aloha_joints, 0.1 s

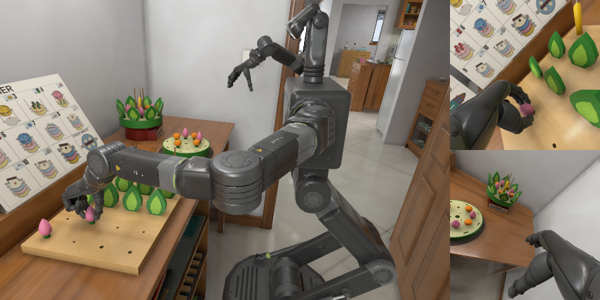R joints 78 109 -37 136 93 -89 52, 283 -412 273, 0 0 -100, 93 -37 0, 96, tips 15 -12 123, 21 106 124, 4 106 125, -13 107 122, -28 104 102. L joints 84 60 -84 78 83 -49 4, 603 382 56, 0 0 -100, -97 26 0, 20, tips 16 -29 124, 24 -64 125, 6 -64 125, -10 -40 63, -21 -40 57. Torso joints 249. Base. Camera 186 954 536, 10 -91 -40, -99 -13 5
[1.460, 1.044, -1.458, 1.357, 1.447, -0.852, 0.067, 0.21, 0.016, -0.029, 0.124, 0.024, -0.064, 0.125, 0.006, -0.064, 0.125, -0.010, -0.040, 0.063, -0.021, -0.040, 0.057, 1.370, 1.908, -0.637, 2.376, 1.615, -1.551, 0.901, 1.00, 0.015, -0.012, 0.123, 0.021, 0.106, 0.124, 0.004, 0.106, 0.125, -0.013, 0.107, 0.122, -0.028, 0.104, 0.102, 0.249, 0.000, 0.000, 0.000]

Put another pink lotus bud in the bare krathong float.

[1.509, 1.049, -1.433, 1.372, 1.455, -0.922, 0.073, 0.06, 0.016, -0.038, 0.121, 0.023, -0.058, 0.124, 0.006, -0.059, 0.123, -0.010, -0.041, 0.061, -0.021, -0.040, 0.056, 1.370, 1.909, -0.638, 2.376, 1.615, -1.551, 0.900, 1.00, 0.015, -0.012, 0.123, 0.021, 0.106, 0.124, 0.004, 0.106, 0.125, -0.013, 0.107, 0.122, -0.028, 0.104, 0.102, 0.249, 0.000, 0.000, 0.000]
